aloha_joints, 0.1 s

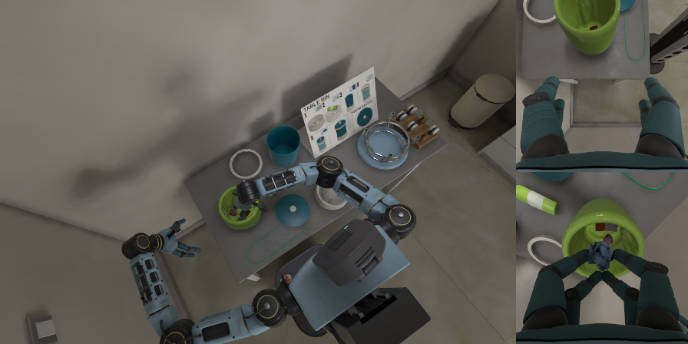R joints 79 -6 -73 80 64 -96 -40, 454 138 234, 22 12 -97, -49 87 -1, 27, tips 19 -21 130, 19 22 131, -19 6 132, -19 -6 132. L joints 79 81 -71 88 118 -95 10, 443 392 266, 0 -50 -87, -100 0 0, 112, tips 19 66 131, 19 -66 131, -19 -66 131, -19 66 131. Torso joints 669. Base. Camera 91 176 1313, 38 -14 -91, -52 -85 -9
[1.387, 1.419, -1.235, 1.532, 2.056, -1.650, 0.169, 1.00, 0.019, 0.066, 0.131, 0.019, -0.066, 0.131, -0.019, -0.066, 0.131, -0.019, 0.066, 0.131, 1.385, -0.107, -1.280, 1.391, 1.116, -1.682, -0.691, 0.24, 0.019, -0.021, 0.130, 0.019, 0.022, 0.131, -0.019, 0.006, 0.132, -0.019, -0.006, 0.132, 0.669, 0.000, 0.000, 0.000]

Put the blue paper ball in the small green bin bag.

[1.387, 1.418, -1.234, 1.532, 2.057, -1.650, 0.170, 1.00, 0.019, 0.066, 0.131, 0.019, -0.066, 0.131, -0.019, -0.066, 0.131, -0.019, 0.066, 0.131, 1.363, -0.183, -1.318, 1.265, 1.069, -1.595, -0.731, 0.11, 0.019, -0.017, 0.129, 0.019, 0.015, 0.128, -0.019, -0.004, 0.127, -0.019, 0.004, 0.127, 0.669, 0.000, 0.000, 0.000]
